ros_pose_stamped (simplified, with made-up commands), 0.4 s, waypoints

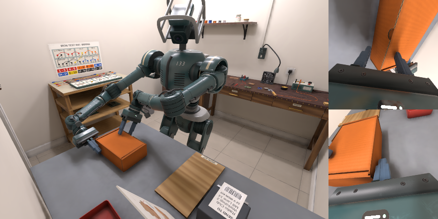R 563 -77 32, -14 88 -46, 99 16 0, 0. L 410 -69 61, 57 2 -82, 82 6 57, 62. Base. Camera 788 576 551, -65 -62 -44, -69 73 0
right_pose: {position: {x: 0.5625, y: -0.0766, z: 0.0319}, orientation: {x: -0.555, y: -0.650, z: -0.336, w: 0.396}}
right_gripper: {position: 0.0000}
left_pose: {position: {x: 0.4098, y: -0.0689, z: 0.0613}, orientation: {x: 0.651, y: 0.697, z: 0.212, w: 0.211}}
left_gripper: {position: 0.0624}
base: {forward: 0.0000, left: 0.0000, turn_left: 0.000}

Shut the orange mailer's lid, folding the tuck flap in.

right_pose: {position: {x: 0.5627, y: -0.0767, z: 0.0321}, orientation: {x: -0.555, y: -0.650, z: -0.336, w: 0.396}}
right_gripper: {position: 0.0001}
left_pose: {position: {x: 0.4093, y: -0.0683, z: 0.0570}, orientation: {x: 0.652, y: 0.697, z: 0.213, w: 0.208}}
left_gripper: {position: 0.0622}
base: {forward: 0.0002, left: 0.0000, turn_left: 0.000}
